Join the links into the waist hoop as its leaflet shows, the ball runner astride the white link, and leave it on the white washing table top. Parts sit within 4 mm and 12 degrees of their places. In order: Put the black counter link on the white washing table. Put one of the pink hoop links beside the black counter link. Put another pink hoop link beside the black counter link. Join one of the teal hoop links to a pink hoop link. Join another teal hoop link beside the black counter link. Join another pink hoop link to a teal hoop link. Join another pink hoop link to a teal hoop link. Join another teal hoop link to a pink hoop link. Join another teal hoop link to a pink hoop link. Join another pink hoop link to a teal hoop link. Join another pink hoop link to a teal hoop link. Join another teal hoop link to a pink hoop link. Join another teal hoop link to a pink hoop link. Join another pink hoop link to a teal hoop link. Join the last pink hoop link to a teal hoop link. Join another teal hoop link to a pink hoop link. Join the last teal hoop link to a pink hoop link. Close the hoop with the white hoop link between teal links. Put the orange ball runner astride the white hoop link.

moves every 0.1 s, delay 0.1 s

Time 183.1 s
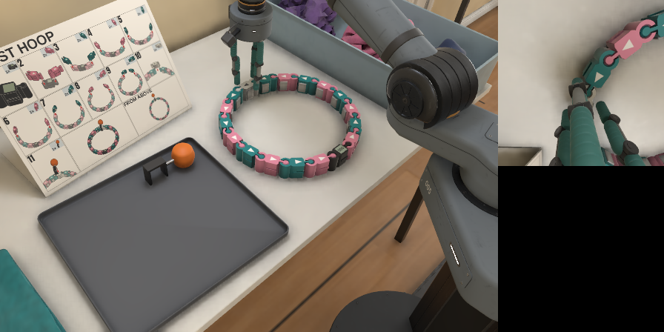C547 R502674496500600501599500512045e534577450

R480473465502509497500
R474479456502512497500
R471487450503513497500
R470492448503514496500
R470495447503514496500
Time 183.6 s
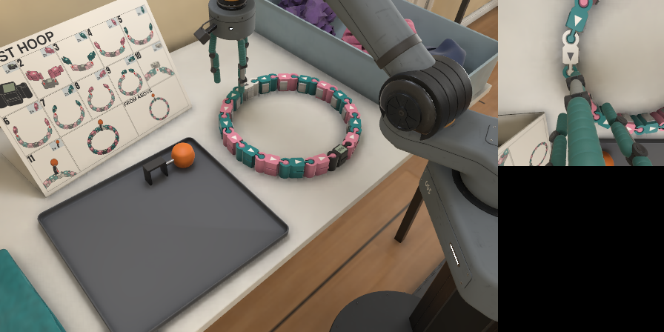C547 R490663475504600505600497493064e524566430

R469497447503514497500
R469497447504514498500
R470500447504514498500
R469506447504514498500
R472510452504513498500
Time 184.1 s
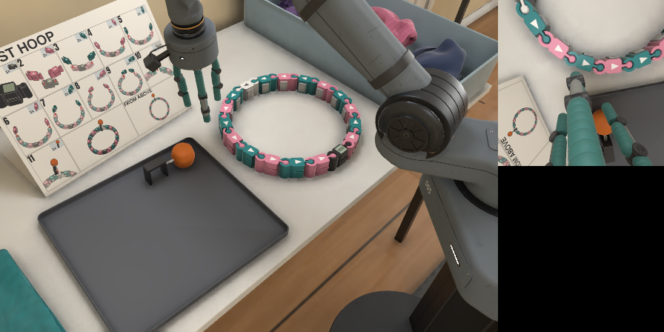C547 R474662446510599510594494466064e512566409

R476511460503511498500
R483511471502508499500
R490511483501504500500
R495510492501502501500
R498508497
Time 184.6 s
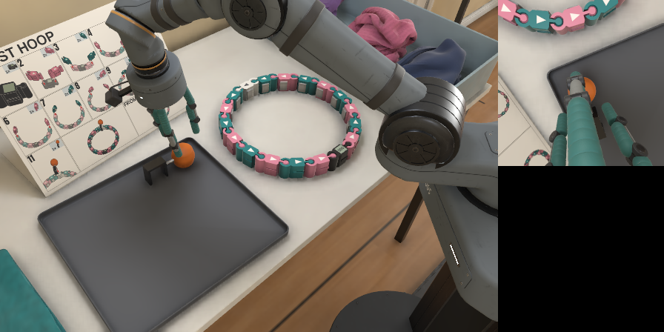C547 R465668429514598513587494452064e505572400

R500505500500500500500
hold
hold
hold
R502507500499500500500
